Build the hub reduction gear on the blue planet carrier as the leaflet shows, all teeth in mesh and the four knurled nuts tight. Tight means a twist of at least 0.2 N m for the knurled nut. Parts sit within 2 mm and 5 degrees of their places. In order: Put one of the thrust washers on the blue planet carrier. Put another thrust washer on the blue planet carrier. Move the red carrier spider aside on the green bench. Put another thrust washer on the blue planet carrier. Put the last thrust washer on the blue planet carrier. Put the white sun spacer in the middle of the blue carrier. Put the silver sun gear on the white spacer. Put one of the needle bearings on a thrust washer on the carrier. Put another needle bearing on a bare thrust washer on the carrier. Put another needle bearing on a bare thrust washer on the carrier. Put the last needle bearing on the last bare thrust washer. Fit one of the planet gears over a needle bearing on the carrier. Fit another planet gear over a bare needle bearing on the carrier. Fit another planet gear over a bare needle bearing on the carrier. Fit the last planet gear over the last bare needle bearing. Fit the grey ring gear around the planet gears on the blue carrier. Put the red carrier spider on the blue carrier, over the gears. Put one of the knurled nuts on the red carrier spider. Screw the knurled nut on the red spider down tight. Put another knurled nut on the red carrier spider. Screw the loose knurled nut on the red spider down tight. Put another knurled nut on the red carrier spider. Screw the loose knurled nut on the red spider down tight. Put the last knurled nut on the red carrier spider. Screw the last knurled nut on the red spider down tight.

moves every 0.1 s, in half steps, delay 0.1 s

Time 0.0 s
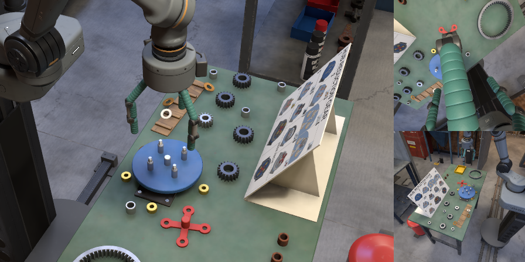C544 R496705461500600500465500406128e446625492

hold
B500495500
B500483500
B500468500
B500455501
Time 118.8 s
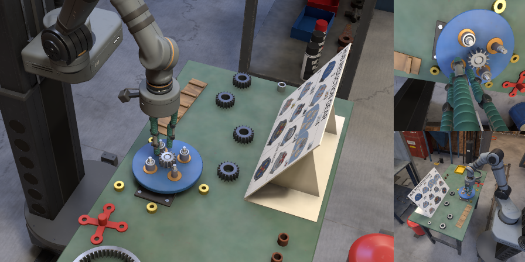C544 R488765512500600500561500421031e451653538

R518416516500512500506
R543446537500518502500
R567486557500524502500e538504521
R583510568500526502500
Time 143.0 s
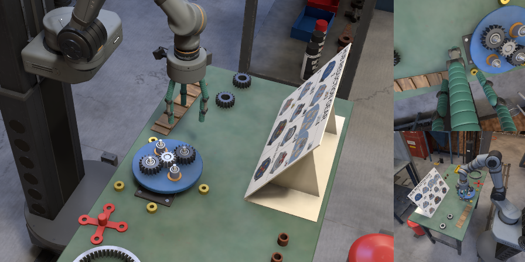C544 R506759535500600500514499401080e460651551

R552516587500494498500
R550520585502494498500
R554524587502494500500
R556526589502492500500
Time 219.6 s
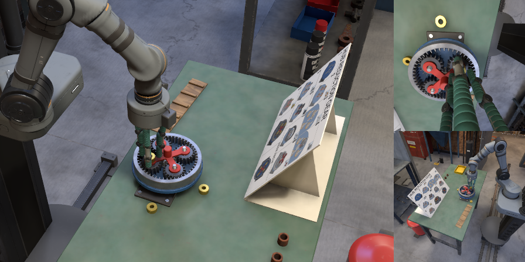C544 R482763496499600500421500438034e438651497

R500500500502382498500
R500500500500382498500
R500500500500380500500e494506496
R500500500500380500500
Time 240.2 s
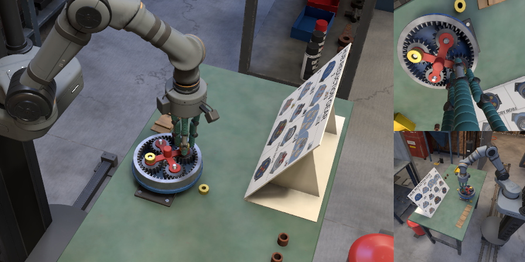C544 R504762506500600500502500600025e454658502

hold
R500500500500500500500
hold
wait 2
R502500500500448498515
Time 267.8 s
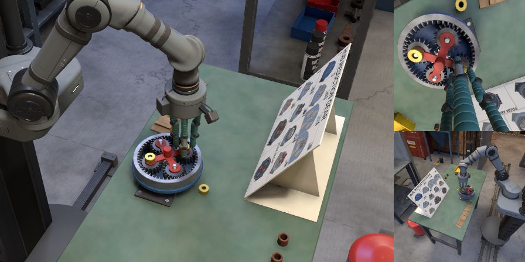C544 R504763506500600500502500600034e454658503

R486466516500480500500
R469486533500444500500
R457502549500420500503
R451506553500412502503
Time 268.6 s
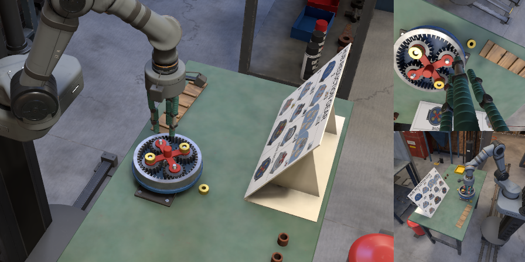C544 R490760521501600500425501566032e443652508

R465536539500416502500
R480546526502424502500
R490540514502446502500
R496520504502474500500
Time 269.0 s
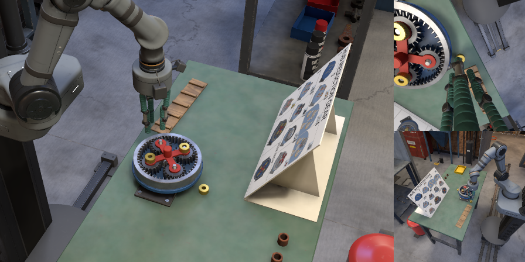C544 R483767529500600499400500509032e443653513

hold
hold
hold
hold
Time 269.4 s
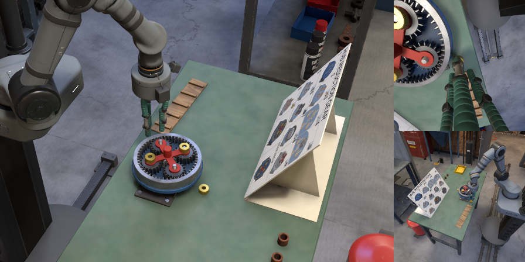C544 R482770529500600500400500498032e444654513

hold
R500502500
hold
hold
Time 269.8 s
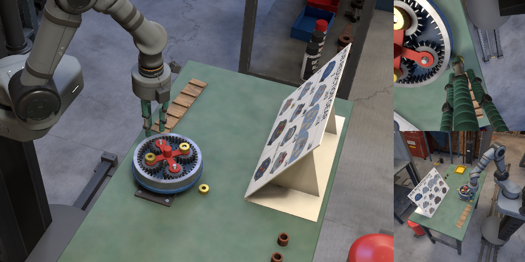C544 R482770529500600500400500498032e444654513

hold
R500512500
R500528500e514516504
R500542500e522520508
R498546498500500500500e528526511
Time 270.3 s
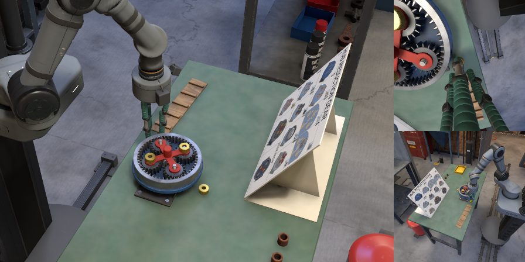C544 R482774530500600500400500498032e447656514

R498540498
R500528500
R500514500
R500504500500500500488
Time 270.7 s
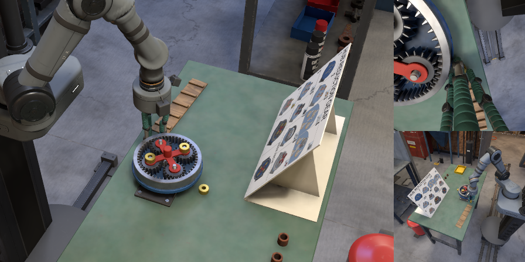C544 R482782529500600500400500498032e451660516

hold
hold
hold
hold
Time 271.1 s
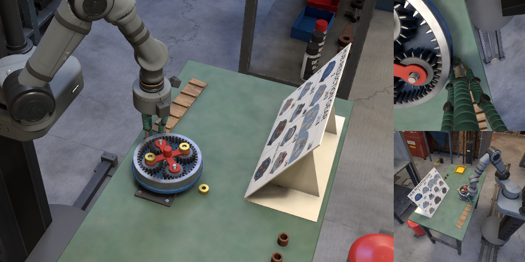C544 R482782529500600500400500498026e451660516

hold
R500496500500500500494
R500476500
R502452500500496500500
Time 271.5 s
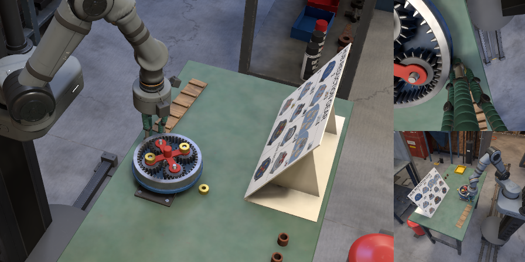C544 R482782529500600500400500498025e451660516

R500442502500476500500
R500444502500452500500
R500460500500430502500
R502472498500416502500
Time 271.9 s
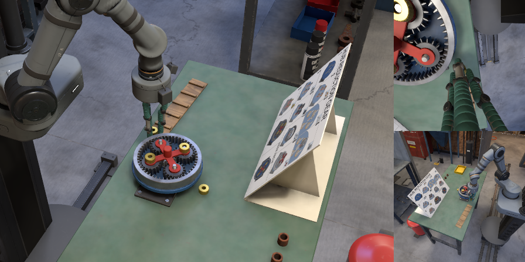C544 R482769530501600500404501474025e443654513

R502480496500410502500
R502482494500410500500
R502482494500410500500
R500482494500410500500
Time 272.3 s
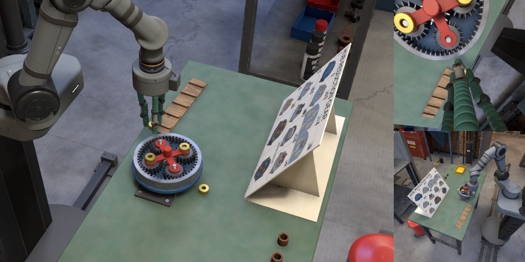C544 R483765529500600500434500424025e442652512

R502482492500408500500
R502484488500408500500
R504488486500408500500
R506490484498408502500
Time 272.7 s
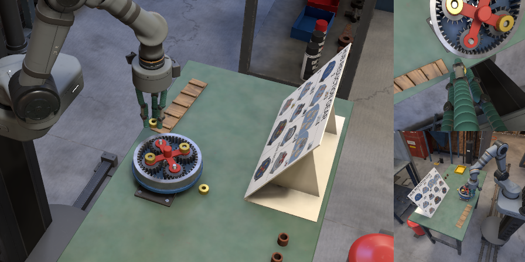C544 R483761527500600500497500400025e440651510

R508492482498410500500
R508494482500410500500
R506496482500408500500
R506496482500410500500
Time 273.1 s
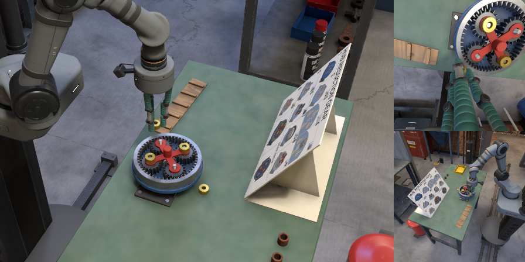C544 R484760523500600500561500421025e439651508

R508494480500410500500
R506494480498410500500
R506494482498408500500
R508494482500408500500
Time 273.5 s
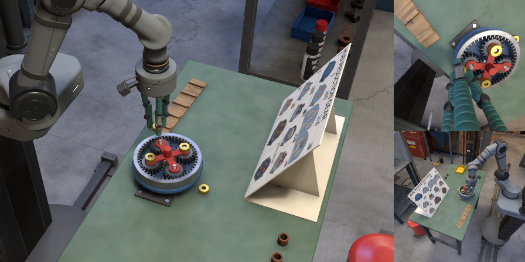C544 R486759519500600500597500477025e439651507

R508494482500408502500
R506496482500410500500
R506498482500410500500
R506500482498408500500
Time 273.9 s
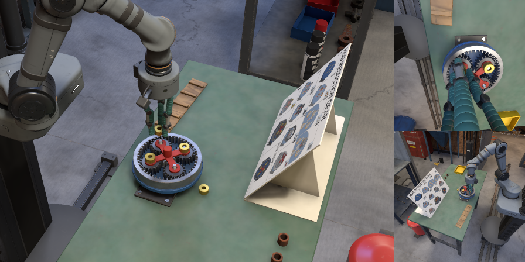C544 R488757515500600500590500544025e440651505

R504508488498408500500
R504512492500414500500
R502510496500448500500
R500504498500482500500
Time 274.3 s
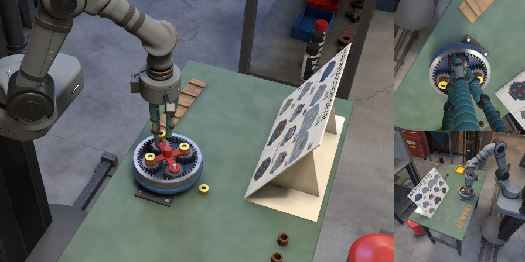C544 R489759513500600499543501590025e441652504

hold
hold
R498502500
R498506500
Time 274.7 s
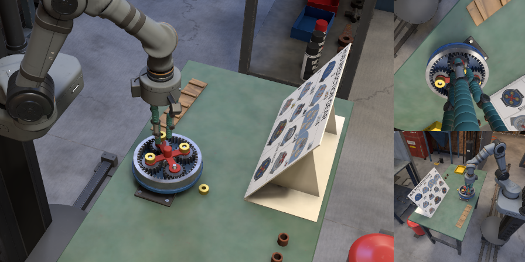C544 R489759512500600499535501594025e441652504

hold
hold
hold
R498506500500498500500
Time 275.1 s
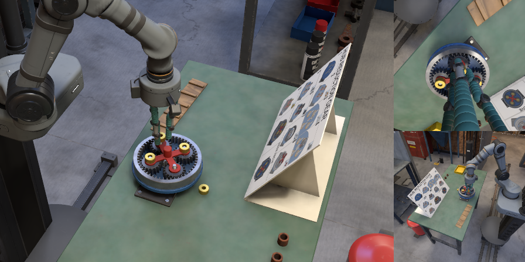C544 R488760512500600499535501594025e441652504

R498512498500506500500
R500510498502550500500e500508494
R502504500502594498500
R500500500500614498500
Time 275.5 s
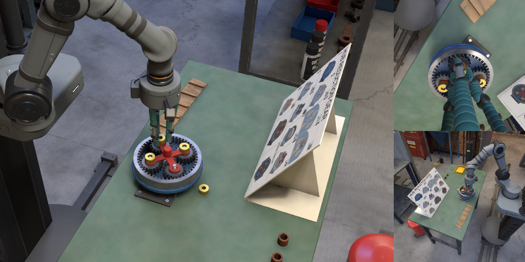C544 R488762512500600500566500575025e442653504

R500500500500618500500
R500500500500620500500
R498500498500618500500
R498500498502618500500
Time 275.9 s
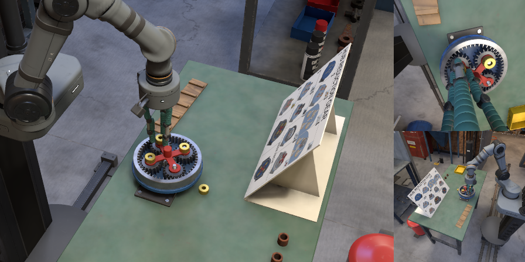C544 R488762512500600500600500497025e442653504

R498500498500620500500
R500500498500618500500
R500500498502618500500
R500500498500620500500
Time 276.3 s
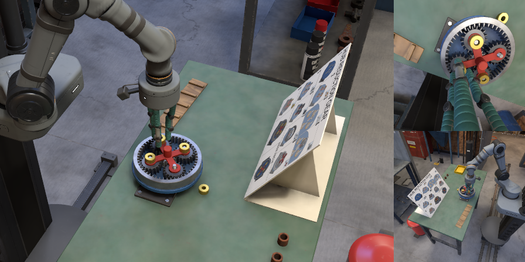C544 R488762512500600500569500427025e442652504

R500500500500620500500e498504498
R500500498500620500500
R498500498502618500500
R500500498500618500500
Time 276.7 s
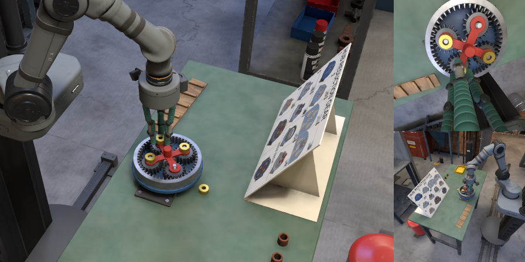C544 R488762512500600500486500401025e442653504

R500500498500618500500
R500498498500618500500
R500498498500620500500
R500498498500620500500
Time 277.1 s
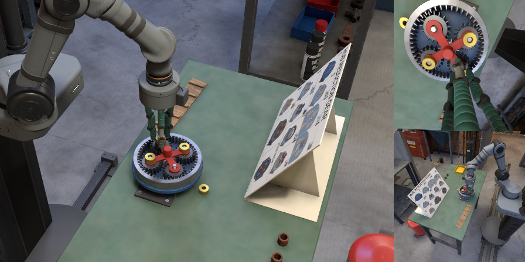C544 R488762512500600500409500458025e442652504

R500498498500620500500
R500498498500618500500
R500500498500618500500
R498500498500620500500e498502498
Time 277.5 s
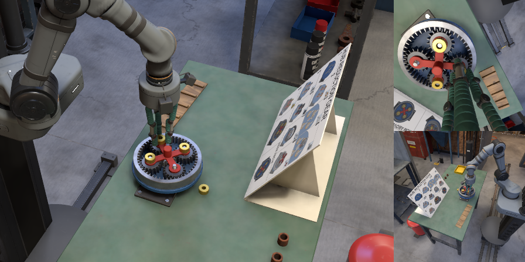C544 R488762512500600500411500545025e443652505

R498500498500618500500
R498500498502618500500
R498500498502612500500
R500500498500570500500
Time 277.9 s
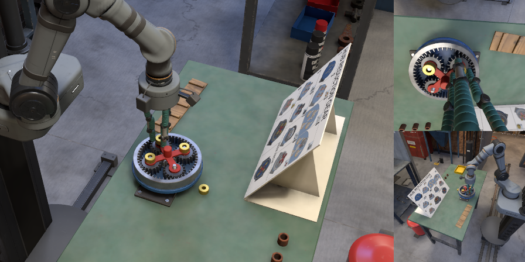C544 R488762512501600501477500597025e442652505

hold
hold
hold
R498500498500450500514
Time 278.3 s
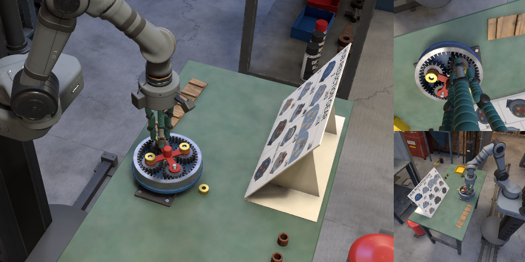C544 R488762512501600500487500599025e442651505

R498500498500400500508
R498500500498380500500
R500500502498380500500
R500500502500380500500
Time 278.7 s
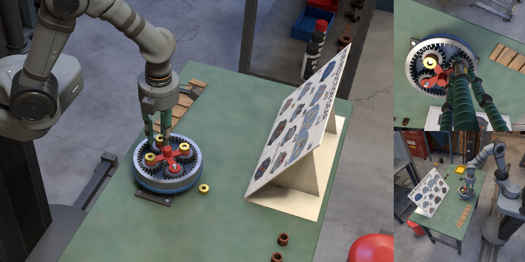C544 R488762512500600500419500559034e442652505

R500500500500380500500
R500500498500380500500
R500498500500380500500
R500498500500382500500
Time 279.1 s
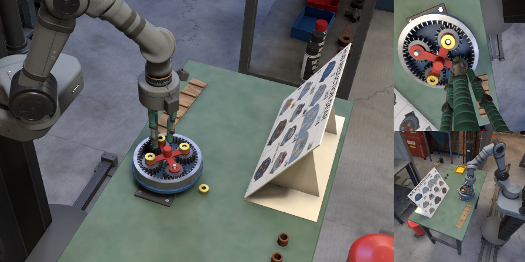C544 R488762512500600500404500473033e442652505

R500500500500382500500
R500502500500380500500
R500502500500380500500
R500500500500380500500
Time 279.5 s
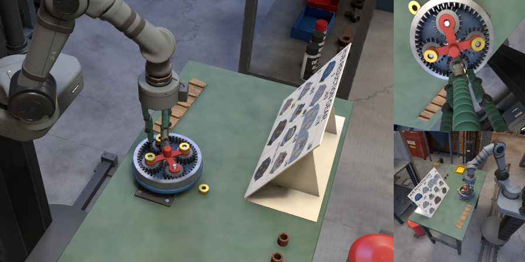C544 R488762512500600500450500413033e442652505

R502498500500380500500
R502498500500382500500
R500500500500382500500
R500500500500382500500
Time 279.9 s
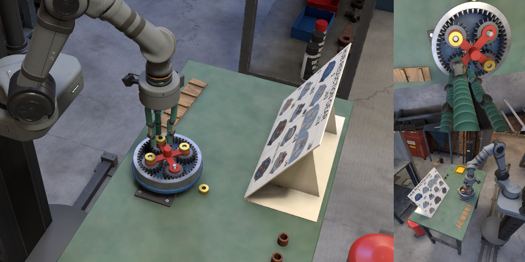C544 R488762512500600500537500407033e442652504

R500500500500380500500
R500500500500380500500e498506496
R500500500500380500500
R500500500500382500500
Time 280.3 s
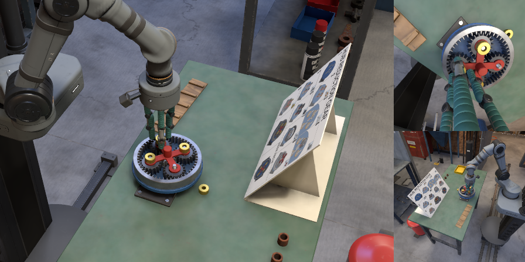C544 R488762512500600500596500472034e442653504

R502500500500382500500
R500500500498380500500
R500500500500396498487
R500500500500480500500
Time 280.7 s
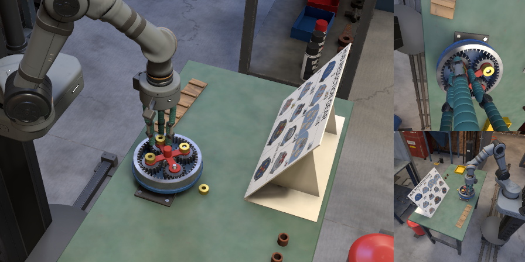C544 R488762512500600500578500563033e442653504

R498500500500570500500
R500500500500612500500
R500500500500620500500
R500500500500622500500
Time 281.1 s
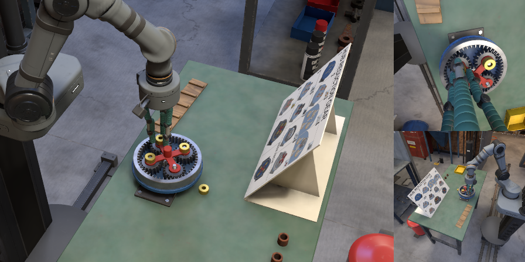C544 R488762512500600500600500500026e442652504

R500500500500620500500e498504498
R500500500500620500500
R498500500502620500500
R500500498502620500500
